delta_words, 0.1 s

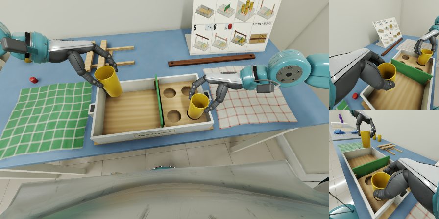R 115 366 224, -44 82 -36, -63 0 77, 50, tips 16 12 124, 21 78 125, 4 77 125. L -173 293 273, 52 82 -25, -43 0 -90, 50, tips 15 -11 124, 21 -77 125, 4 -77 125. Base. Camera 489, 0 88 47, 100 0 0

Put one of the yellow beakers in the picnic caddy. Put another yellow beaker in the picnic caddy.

R down 5 away 1 close 15t500510499i500493499m500497499 L right 0 close 15t501490499i500506499m500505499
